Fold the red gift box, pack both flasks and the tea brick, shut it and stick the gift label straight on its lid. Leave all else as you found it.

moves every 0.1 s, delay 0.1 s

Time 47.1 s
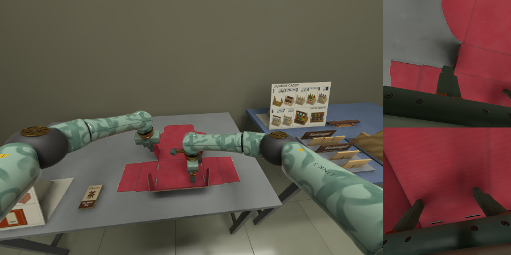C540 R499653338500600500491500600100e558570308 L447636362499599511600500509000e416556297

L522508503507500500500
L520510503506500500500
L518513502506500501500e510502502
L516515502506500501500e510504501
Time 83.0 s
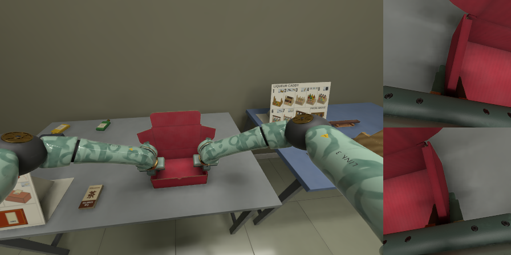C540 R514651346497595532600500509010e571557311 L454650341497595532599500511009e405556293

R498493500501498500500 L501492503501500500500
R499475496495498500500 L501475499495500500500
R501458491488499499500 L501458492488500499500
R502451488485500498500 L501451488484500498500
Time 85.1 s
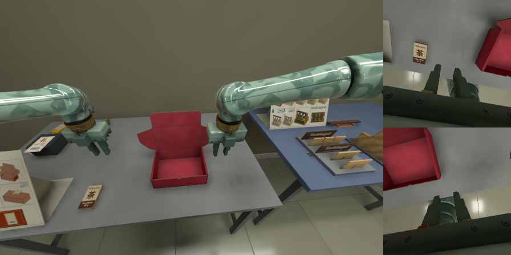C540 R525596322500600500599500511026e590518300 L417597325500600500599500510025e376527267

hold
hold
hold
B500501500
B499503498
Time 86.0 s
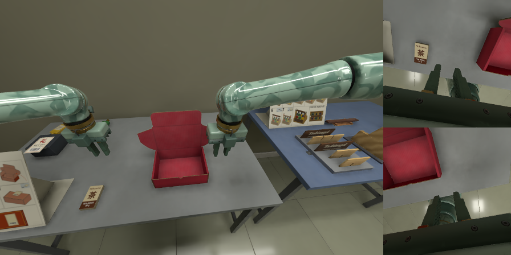C540 R525596321500600500599500511026e591518301 L416597325500600500599500510025e376527266

B495519489
B494522487
B493525484
B492528483
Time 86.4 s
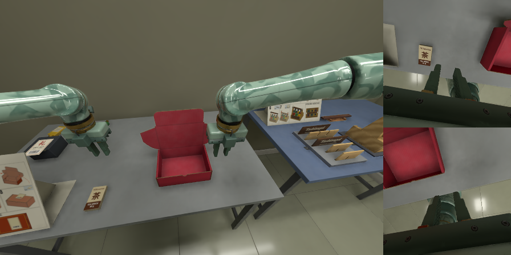C540 R525596321500600500599500511026e591518301 L417597325500600500599500510025e377527266

B492530482
B491533480
B490536478
B490538476
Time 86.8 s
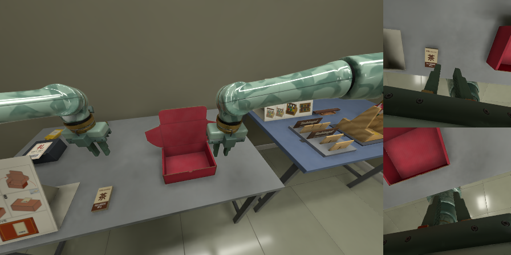C540 R525596321500600500599500511026e591518302 L416597325500600500599500510025e377527266

B490540475
B489542474
B488544473
B488546472
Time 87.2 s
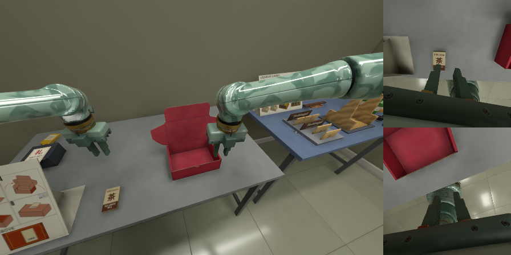C540 R525596321500600500599500511026e592518302 L417597325500600500599500510025e377527266

B488548471
B487549470
B487550469
B487551469
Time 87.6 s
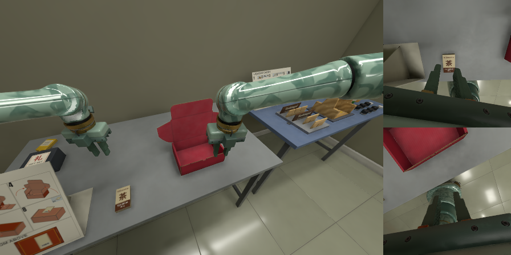C540 R525596321500600500599500511026e592518302 L417597325500600500599500510025e378527266

B486552469
B486553468
B487553468
B487554467
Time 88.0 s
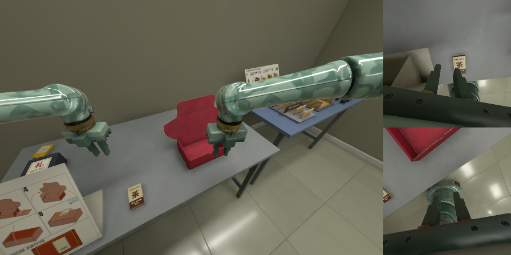C540 R525596321500600500599500511026e592518303 L417597325500600500599500510025e378527266

B486553467
B486553467
L500499499 B486552468
B487552469
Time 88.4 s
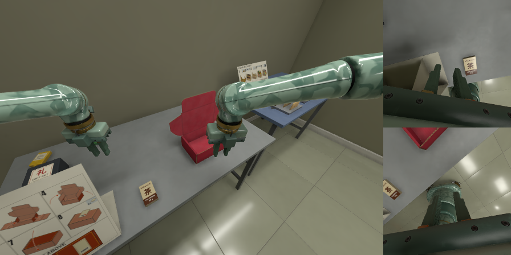C540 R525596321500600500599500511026e592518303 L417597325500600500599500510025e378527266

B487552469
B487550469
B487549470
B488548471
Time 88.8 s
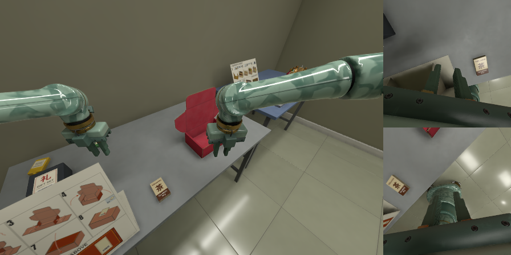C540 R525596321500600500599500511026e592518302 L417597325500600500599500510025e378527266

B488546472
B488544473
B489543474
B490541475
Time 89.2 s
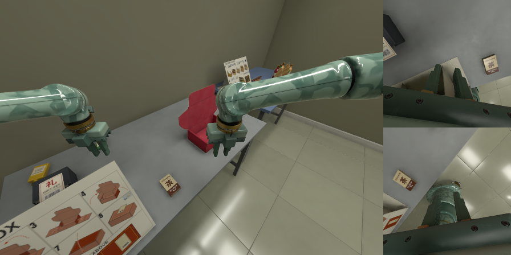C540 R525596321500600500599500511026e592518302 L416597325500600500599500510025e378527266

B490538476
B490535478
B491533480
B492531481
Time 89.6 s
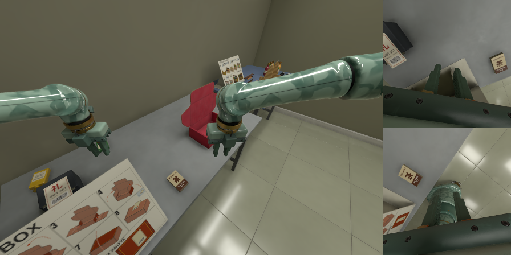C540 R525596321500600500599500511026e592518302 L417597325500600500599500510025e377527266

B492528483
B493525485
B494522486
B495519488
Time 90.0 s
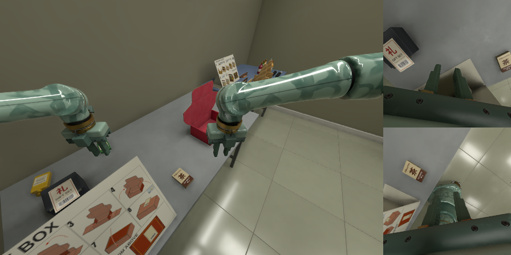C540 R525596321500600500599500511026e591518301 L417597325500600500599500510025e377527266

B496516490
B496513492
B497510494
B498506496
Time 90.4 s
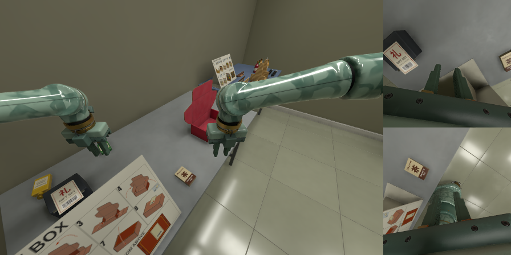C540 R525596321500600500599500511026e591518301 L417597325500600500599500510025e376527266

hold
hold
hold
hold
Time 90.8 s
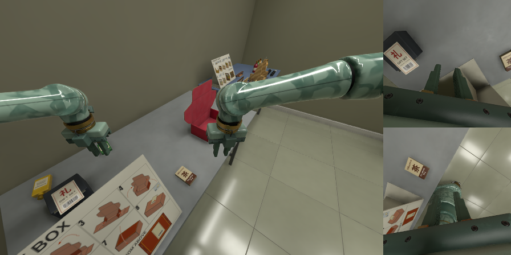C540 R525596321500600500599500511026e590518300 L416597325500600500599500510025e376527266

hold
R500503500 L500503500e498507500
R500510500e501511503 L500510500e497518502
R500519500e501518505 L500519500e495527502
